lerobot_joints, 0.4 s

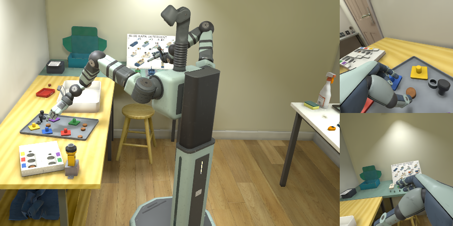R joints 152 32 40 140 68 49 84, 522 -208 312, 80 42 -42, 54 -82 20, 81, tips 13 -10 103, 18 89 104, 3 90 105, -11 90 102. L joints 115 16 8 81 60 -7 99, 537 476 61, 45 30 -84, 56 -83 0, 29, tips 13 -11 105, 13 -68 105, 5 -37 62, -8 -34 55. Torso joints 685. Base. Camera -1135 1197 911, 65 -63 -41, -67 -74 7
{"right_j1.pos": 152.4, "right_j2.pos": 32.2, "right_j3.pos": 40.1, "right_j4.pos": 139.7, "right_j5.pos": 68.3, "right_j6.pos": 49.2, "right_j7.pos": 84.1, "right_grip.pos": 100, "right_thumb_x.pos": 12.5, "right_thumb_y.pos": -10.3, "right_thumb_z.pos": 103.3, "right_index_x.pos": 17.8, "right_index_y.pos": 89.0, "right_index_z.pos": 104.3, "right_middle_x.pos": 3.3, "right_middle_y.pos": 89.6, "right_middle_z.pos": 105.3, "right_ring_x.pos": -10.6, "right_ring_y.pos": 89.9, "right_ring_z.pos": 102.2, "left_j1.pos": 115.1, "left_j2.pos": 16.2, "left_j3.pos": 7.9, "left_j4.pos": 81.4, "left_j5.pos": 60.2, "left_j6.pos": -7.0, "left_j7.pos": 99.1, "left_grip.pos": 36, "left_thumb_x.pos": 12.6, "left_thumb_y.pos": -10.6, "left_thumb_z.pos": 104.7, "left_index_x.pos": 12.6, "left_index_y.pos": -67.8, "left_index_z.pos": 105.3, "left_middle_x.pos": 5.3, "left_middle_y.pos": -36.6, "left_middle_z.pos": 62.5, "left_ring_x.pos": -8.3, "left_ring_y.pos": -33.8, "left_ring_z.pos": 55.0, "t1.pos": 685.5, "forward.pos": 0.0, "left.pos": 0.0, "turn_left.pos": 0.0}

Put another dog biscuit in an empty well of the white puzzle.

{"right_j1.pos": 152.3, "right_j2.pos": 32.2, "right_j3.pos": 40.1, "right_j4.pos": 139.6, "right_j5.pos": 68.3, "right_j6.pos": 49.2, "right_j7.pos": 84.0, "right_grip.pos": 100, "right_thumb_x.pos": 12.5, "right_thumb_y.pos": -10.3, "right_thumb_z.pos": 103.3, "right_index_x.pos": 17.8, "right_index_y.pos": 89.0, "right_index_z.pos": 104.3, "right_middle_x.pos": 3.3, "right_middle_y.pos": 89.6, "right_middle_z.pos": 105.3, "right_ring_x.pos": -10.6, "right_ring_y.pos": 89.9, "right_ring_z.pos": 102.2, "left_j1.pos": 113.0, "left_j2.pos": 16.0, "left_j3.pos": 7.6, "left_j4.pos": 78.6, "left_j5.pos": 59.4, "left_j6.pos": -7.3, "left_j7.pos": 98.5, "left_grip.pos": 33, "left_thumb_x.pos": 12.6, "left_thumb_y.pos": -12.6, "left_thumb_z.pos": 104.7, "left_index_x.pos": 12.6, "left_index_y.pos": -65.8, "left_index_z.pos": 105.3, "left_middle_x.pos": 5.3, "left_middle_y.pos": -36.6, "left_middle_z.pos": 62.0, "left_ring_x.pos": -8.3, "left_ring_y.pos": -33.7, "left_ring_z.pos": 54.9, "t1.pos": 685.4, "forward.pos": -0.1, "left.pos": 0.1, "turn_left.pos": 0.0}
